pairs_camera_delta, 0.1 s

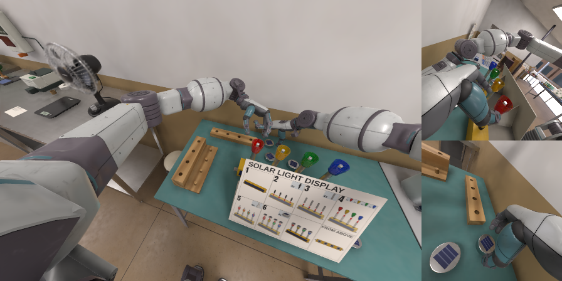R 368 -7 853, 0 66 75, -59 -61 54, 72, tips 21 12 153, 33 104 155, 9 104 155. L 205 -38 621, -13 96 -26, -99 -11 10, 36, tips 21 -19 153, 21 -97 155, 9 -54 93. Base. Camera 692, 0 -66 -75

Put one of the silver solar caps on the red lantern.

R: position x=+0 y=+3 z=+4 rotation rx=+0.0 ry=-0.1 rz=-0.1 grip=-1 thumb thumb_x=+0 thumb_y=+1 thumb_z=+0 index index_x=+0 index_y=-2 index_z=+0 middle middle_x=+0 middle_y=-2 middle_z=+0 | L: position x=+0 y=+0 z=+0 grip=-1 thumb thumb_x=+0 thumb_y=+0 thumb_z=+0 index index_x=+0 index_y=+1 index_z=+0 middle middle_x=+0 middle_y=+1 middle_z=-1 | base forward=+0 left=+0 turn_left=+0.0
